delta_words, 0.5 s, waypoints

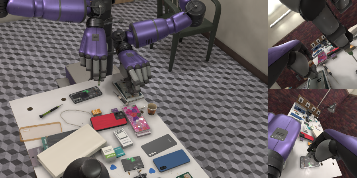R -94 1005 1301, 0 99 -11, 7 -11 -99, 0, tips 28 71 217, 42 92 220, 10 90 219, -18 75 98, -39 73 89. L 94 1067 1246, 25 78 -57, -31 62 72, 12, tips 29 -54 196, 30 -110 198, 11 -76 130, -17 -70 116, -37 -69 104. Camera 1126, 5 64 77, 100 -8 0

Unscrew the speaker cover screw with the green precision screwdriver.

R left 1 down 1 cw 1 tipleft 2t500509497i498494498m500496498r499500500l501500500 L right 0 close 1t500500500i500500500m500500500r500500500l500500499
